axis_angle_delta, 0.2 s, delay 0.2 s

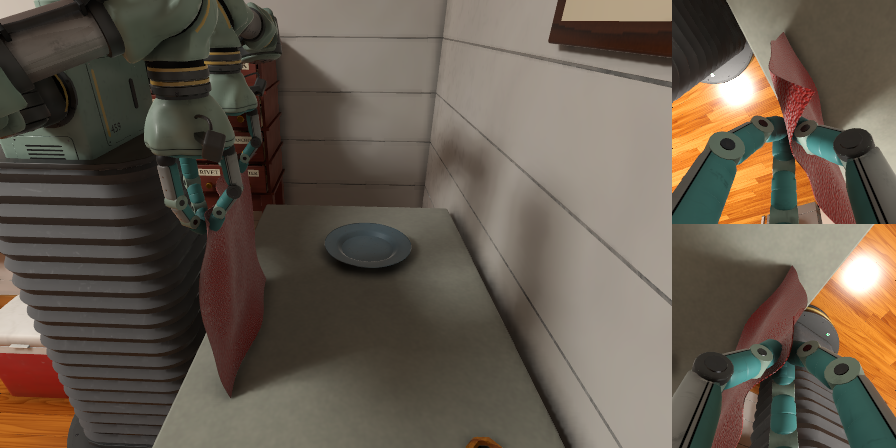R 405 -393 279, 0 0 -100, -100 -10 0, 0, tips 0 -10 148, 5 4 148, -4 2 148. L 385 -186 279, 0 0 -100, 100 9 0, 0, tips 0 9 148, 5 -1 148, -4 -2 148. Camera 584 -812 500, -3 88 -47, 100 4 1

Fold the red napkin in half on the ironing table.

right position: 6.2 2.5 2.6; rotation: 0.00 0.02 1.00 18.1; gripper: 4.4; thumb: 0.0 3.0 -2.1; index: -3.6 -2.1 -3.5; middle: 3.4 -1.9 -3.3
left position: -0.2 0.9 2.5; rotation: 0.00 0.01 1.00 18.2; gripper: 4.4; thumb: 0.0 -3.1 -2.2; index: -3.5 1.8 -3.4; middle: 3.4 2.0 -3.4
